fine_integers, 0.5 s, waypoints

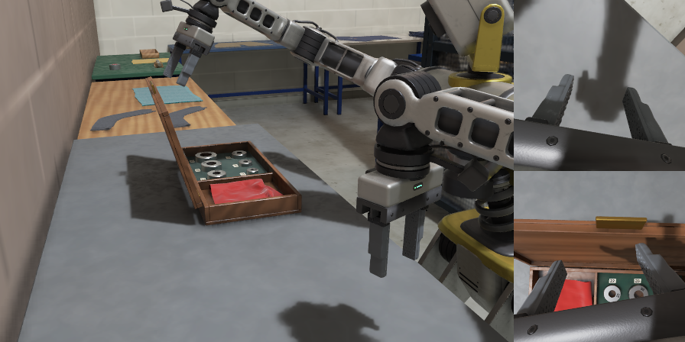R 535 -418 295, 49 4 -87, 24 -97 9, 80. L 328 245 142, 0 0 -100, 91 40 0, 58. Base. Camera 639 755 470, -23 -91 -34, -97 25 -2
53522,-41791,29522,29863,4061,7979,8024,32786,24476,14217,-17127,-26313,-71,5792,0,0,0

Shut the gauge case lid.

56674,-44191,32781,30026,329,9417,8024,32804,24500,14179,-17129,-26308,-66,5792,3,2,1
